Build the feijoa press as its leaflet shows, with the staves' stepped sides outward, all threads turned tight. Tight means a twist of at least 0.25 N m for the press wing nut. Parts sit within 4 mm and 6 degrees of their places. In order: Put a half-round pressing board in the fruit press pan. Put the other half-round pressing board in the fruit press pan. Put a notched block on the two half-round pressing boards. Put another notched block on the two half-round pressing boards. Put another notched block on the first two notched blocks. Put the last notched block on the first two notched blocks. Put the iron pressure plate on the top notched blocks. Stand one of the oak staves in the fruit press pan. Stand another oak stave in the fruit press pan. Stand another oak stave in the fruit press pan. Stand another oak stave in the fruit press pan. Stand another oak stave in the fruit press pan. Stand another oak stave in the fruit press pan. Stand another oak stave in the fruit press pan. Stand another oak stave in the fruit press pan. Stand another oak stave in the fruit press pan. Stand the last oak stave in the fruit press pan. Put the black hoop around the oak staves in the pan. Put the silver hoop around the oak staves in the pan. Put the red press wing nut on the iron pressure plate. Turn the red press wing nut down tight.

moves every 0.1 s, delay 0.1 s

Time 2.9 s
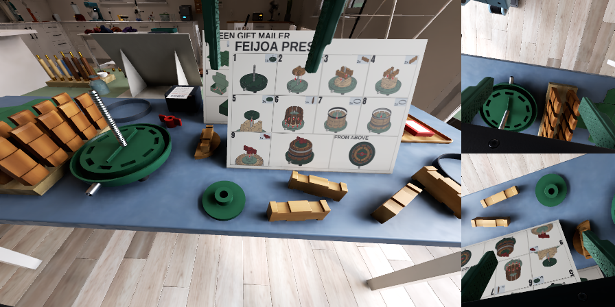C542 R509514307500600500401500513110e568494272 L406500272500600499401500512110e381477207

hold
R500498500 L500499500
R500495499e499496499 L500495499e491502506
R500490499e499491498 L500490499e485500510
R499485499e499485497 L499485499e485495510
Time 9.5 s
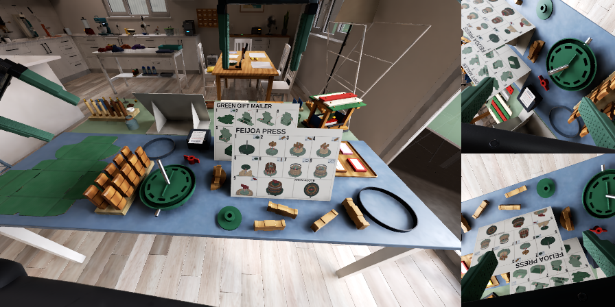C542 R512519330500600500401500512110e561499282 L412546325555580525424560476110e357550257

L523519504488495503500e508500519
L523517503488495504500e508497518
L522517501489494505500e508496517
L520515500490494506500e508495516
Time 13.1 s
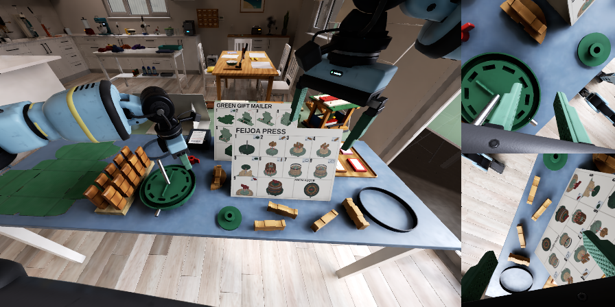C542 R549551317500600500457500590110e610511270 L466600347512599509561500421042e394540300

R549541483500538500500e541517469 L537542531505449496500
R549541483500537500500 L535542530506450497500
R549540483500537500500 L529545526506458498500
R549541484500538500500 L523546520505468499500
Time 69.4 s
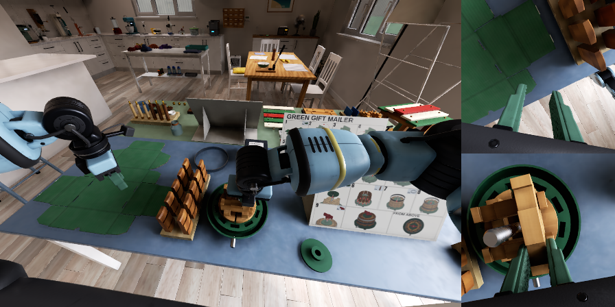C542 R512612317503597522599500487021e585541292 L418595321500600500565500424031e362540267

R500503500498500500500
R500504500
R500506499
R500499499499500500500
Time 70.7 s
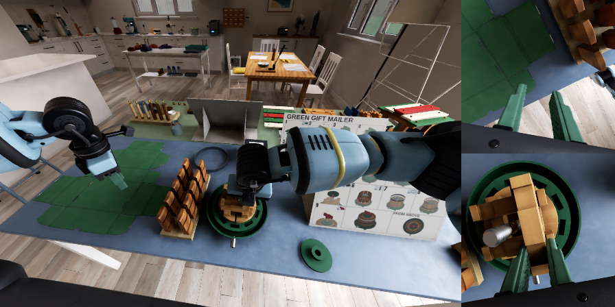C542 R512612317502598520599500487021e585541292 L418595321500600500565500424031e362540267

hold
R500501501
R500502502
R500504501
R500505500
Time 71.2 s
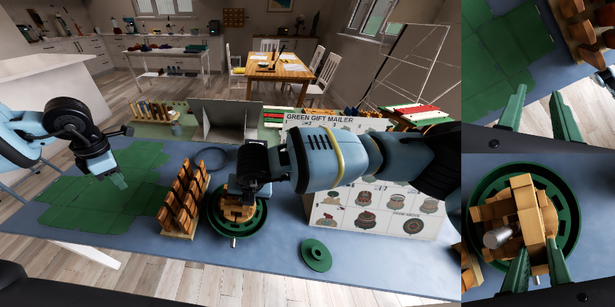C542 R512613318502598520599500487021e584541292 L418595321500600500565500424031e362540267

R500506500
R500505500
R500504500
hold
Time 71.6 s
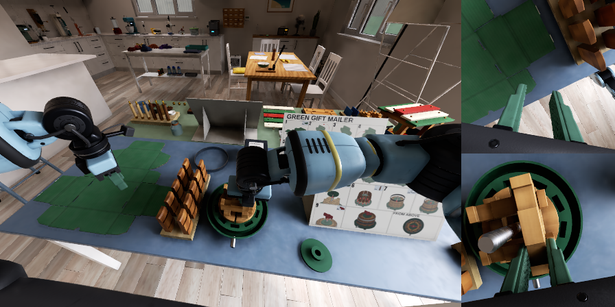C542 R512614318503598522599500487021e584542292 L418595321500600500565500424031e362540267

R500500500500500500500
R500500500499500500500
R500500500
hold
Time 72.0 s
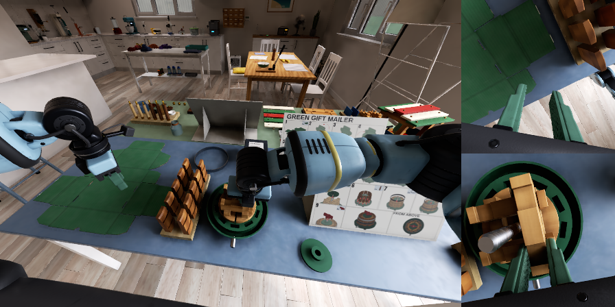C542 R512614318503598521599500487021e584542292 L418595321500600500565500424031e362540267

hold
hold
R500500500499500500510
hold
hold
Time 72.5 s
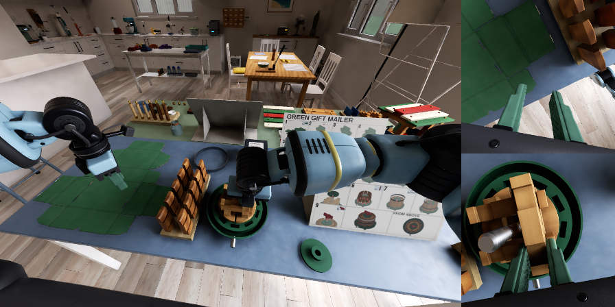C542 R512614318503598521599500487021e584542292 L418595321500600500565500424031e362540267

hold
hold
hold
hold
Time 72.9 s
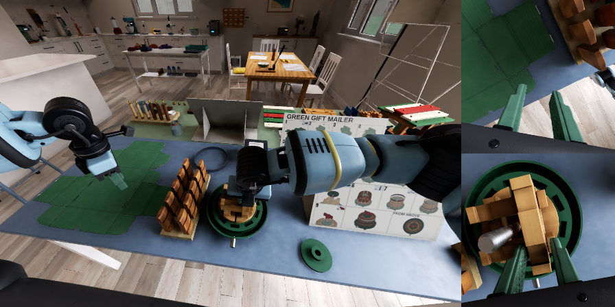C542 R512614318503598521599500487031e584542292 L418595321500600500565500424031e362540267

hold
R500491499
R503481499499501500500
R516472498499507501500
R533472496499516501507
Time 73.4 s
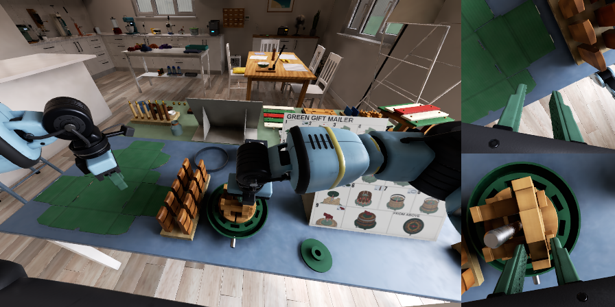C542 R513609317503598520599500485031e587539291 L418595321500600500565500424031e362540267

R551485493499524500500
R562501491499530500500e544497478
R566508490499532500500e548502473
R567508490499532501500e548504468
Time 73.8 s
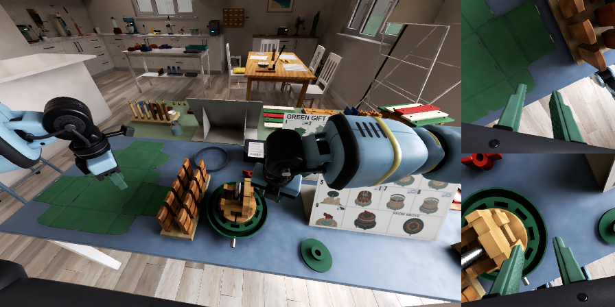C542 R535604314509598517587501450038e606537282 L418595321500600500565500424031e362540267

R567509490498533501500e545504465
R566509490498533501500
R565509490499532501500
R566509489499532501500
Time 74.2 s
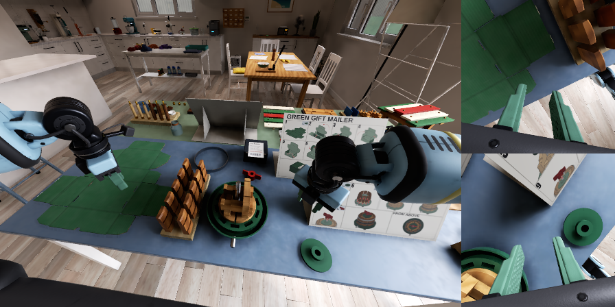C542 R564608310513599509553501415038e625540265 L418595321500600500565500424031e362540267

R566508489499532501500
R565509490499532501500e525504459
R564509490500532501500e520503461
R565508490500533501500e518505460
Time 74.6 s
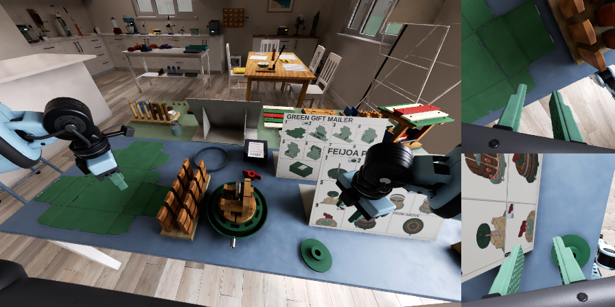C542 R592612306513599501507500400038e636542247 L418595321500600500565500424031e362540267

R565508490500533501500e514506464
R565509490500532501500e511505467
R564509490500532501500e508505472
R565508491500533501500e506503476
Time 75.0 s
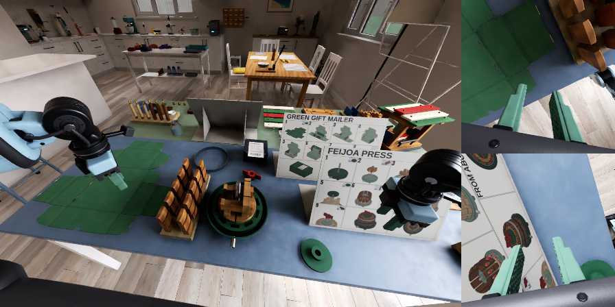C542 R620615301511599495460500408038e641544232 L418595321500600500565500424031e362540267

R564508491501532501500
R564508491501532500500
R564508490501532500500
R563509491501532500500
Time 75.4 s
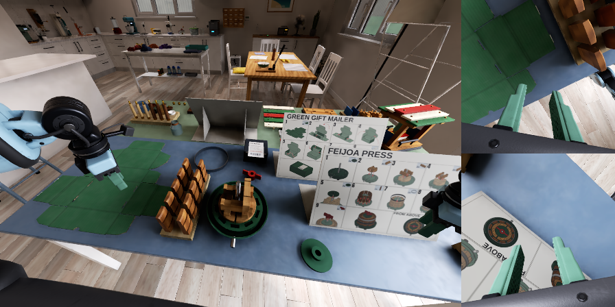C542 R648619297506599492421500438038e643546227 L418594321500600500565500424031e362540267

R564509491501532500500
R563509492501532500500
R554509494502527500500
R545510495502523500500e494505525
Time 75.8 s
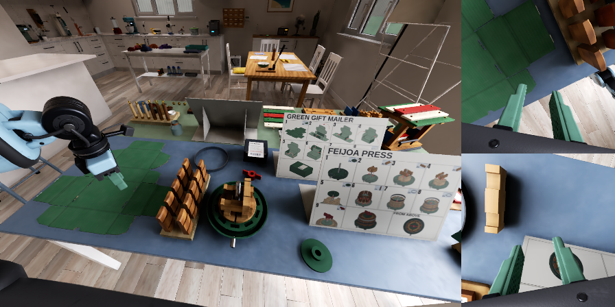C542 R677623293500600492401499485038e641548232 L418594321500600500565500424031e362540267

R536512496501518499500
R523515499500511499500
R510518499500505500500
R503511500
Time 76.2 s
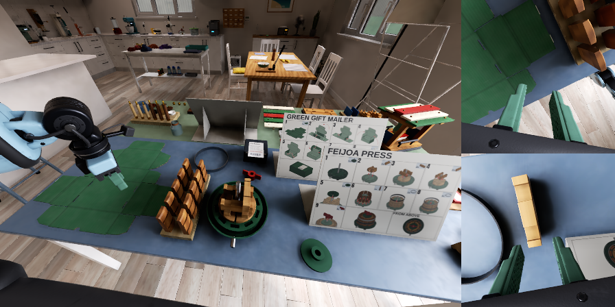C542 R688629292499600493400499504038e638553242 L418595321500600500565500424031e362540267

R501503500500500499500
hold
R499500501
R500502501
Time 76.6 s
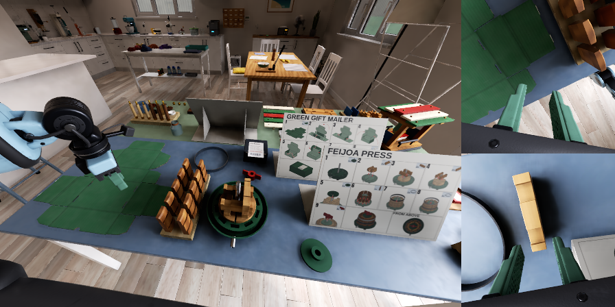C542 R689630292500600493400500504038e638553242 L418595321500600500565500424031e362540267

R501507501
R501513501500501500500
R501521500
R501525501
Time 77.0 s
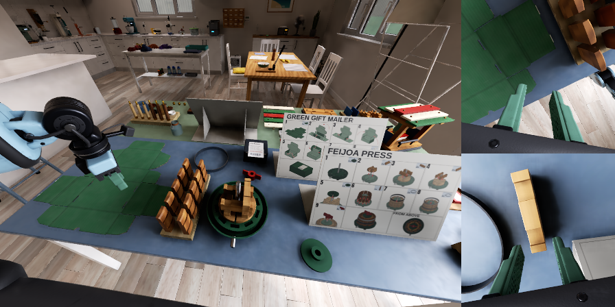C542 R689636292500600493400500505038e636557245 L418595321500600500565500424031e362540267

R501522500
R501514500
R501506500
hold
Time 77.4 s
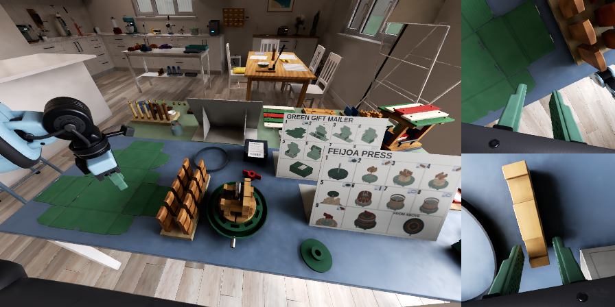C542 R689642292500600493400500505038e633563250 L418595321500600500565500424031e362540267

hold
R500500500500500500471
hold
hold
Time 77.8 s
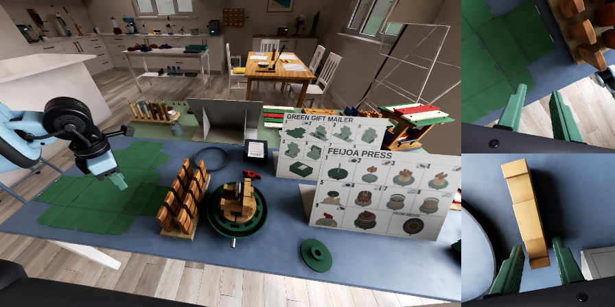C542 R689642292500600493400500505022e633563250 L418595321500600500565500424031e362540267

hold
hold
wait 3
R500491500
R499480500
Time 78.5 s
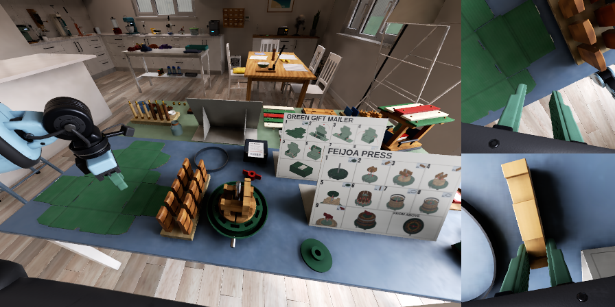C542 R689641292500600493400500505021e633562249 L418595321500600500565500424031e362540267

R495464500500498500500
R490454501500495500500
R480452502500491501500
R471457503500488501500
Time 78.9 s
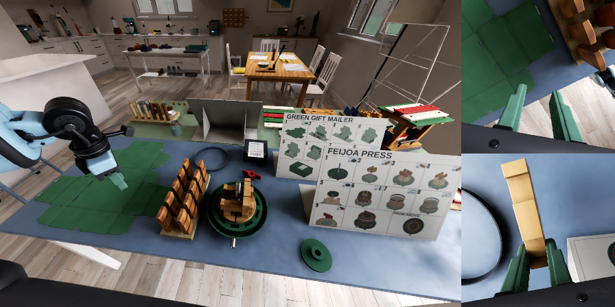C542 R683621293500600493400500496021e640549237 L418595321500600500565500424031e362540267

R462464505500483500500
R452472506500479500500
R445480508499476500500
R442487508499475501500
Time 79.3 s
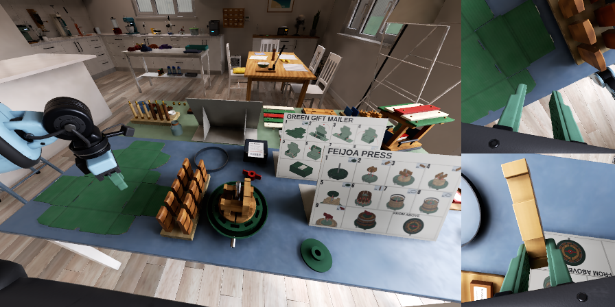C542 R662610296503600494406501465021e643545225 L418595321500600500565500424031e362540267

R440490508499474501500
R440491508500474501500
R441490508500474501500e500493506
R440491508499474501500
